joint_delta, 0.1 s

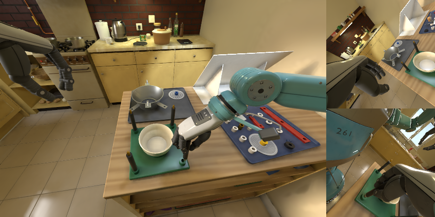R joints 108 47 -90 126 113 -55 -25, 356 -64 984, -1 3 -100, -17 98 3, 6, tips 16 35 124, 24 54 126, 6 58 126. L joints 133 65 -72 131 100 -98 60, 383 238 1162, 0 1 -100, -99 14 0, 25, tips 15 -27 124, 23 -66 126, 6 -67 125. Torso joints 240. Base. Camera 180 3 1300, 74 2 -67, 3 -100 0

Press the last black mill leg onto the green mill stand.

R498492499501492507509494t501518493i498493497m499491496 L500500500500500500500501t500500500i500500500m500500500 B500500500
